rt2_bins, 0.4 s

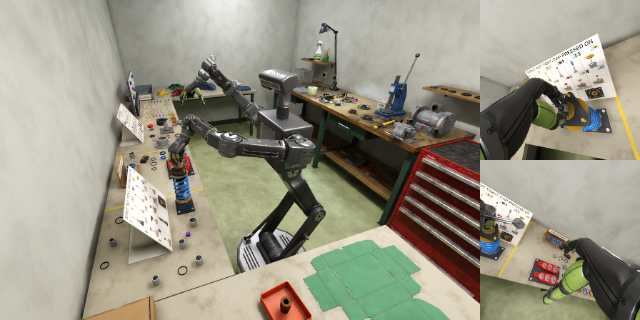R 400 -360 524, 0 0 -100, 98 -20 0, 96, tips 15 -13 123, 24 106 124, 6 106 125, -10 41 66, -22 39 60. L 549 -124 306, 0 1 -100, -93 -38 0, 15, tips 15 -31 124, 24 -60 126, 6 -62 125, -10 -43 56, -22 -42 51. Base. Camera 607 951 929, -30 -80 -51, -94 35 0

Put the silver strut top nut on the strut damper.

0 128 128 128 128 128 128 0 128 128 128 128 128 128 128 128 128 128 128 128 128 128 128 128 128 124 128 128 128 254 127 128 127 127 129 127 128 128 128 128 128 128 128 128 128 128 128 128
